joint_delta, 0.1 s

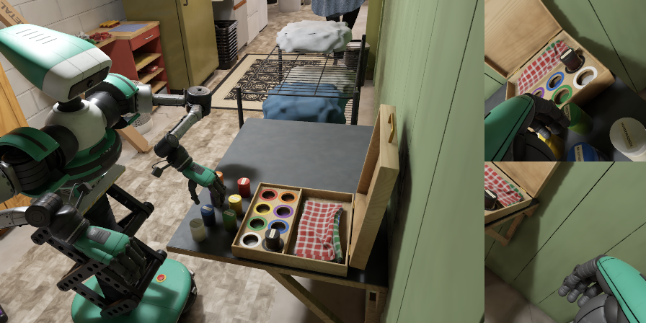R joints 95 109 -77 132 -99 53 -157, 426 -374 200, 14 2 -99, 99 9 14, 35, tips 15 22 124, 21 71 125, 4 72 125, -13 72 122, -27 73 109. L joints 87 32 -88 123 38 -90 87, 456 4 92, 7 0 -100, -100 5 -6, 59, tips 15 -10 124, 21 -84 126, 4 -83 126, -12 -84 121, -28 -86 110. Torso joints 216. Base. Camera 881 -825 837, -28 79 -55, 96 28 -8

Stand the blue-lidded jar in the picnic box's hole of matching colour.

Rt500500500i500500500r500499500l500500500 L495501495500493504502501t500501500i500500500m500500500l500500500 B500500500
